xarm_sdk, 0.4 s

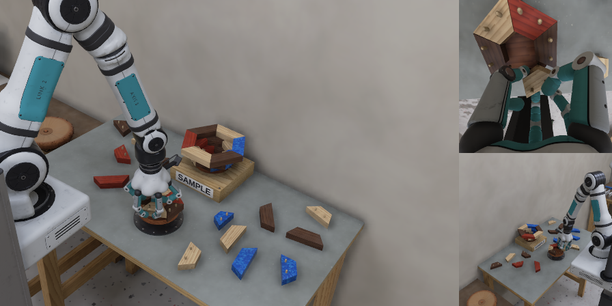R 374 -116 90, 5 2 -100, -89 -45 -5, 34, tips 0 -31 151, 26 -8 108, 12 18 148, -13 18 148, -25 -9 108. Base. Camera -464 -790 1048, 72 39 -58, 52 -85 8
arm.set_servo_cartesian([373.7, -115.7, 90.0, -177.0, 0.0, -63.5])
arm.set_gripper_position(182)
arm.move_thumb(0.0, -30.7, 151.2)
arm.move_index(25.7, -8.2, 108.2)
arm.move_middle(12.3, 18.0, 148.3)
arm.move_ring(-12.8, 18.3, 147.9)
arm.move_little(-25.3, -8.6, 108.3)
base.move(0.0, 0.0, 0.0)

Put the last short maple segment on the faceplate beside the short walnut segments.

arm.set_servo_cartesian([376.3, -114.7, 78.5, -177.0, 0.1, -63.0])
arm.set_gripper_position(104)
arm.move_thumb(0.0, -27.3, 149.9)
arm.move_index(25.8, -8.1, 108.1)
arm.move_middle(11.4, 16.2, 147.0)
arm.move_ring(-12.1, 16.2, 146.8)
arm.move_little(-25.8, -8.7, 108.5)
base.move(-0.1, 0.0, 0.0)
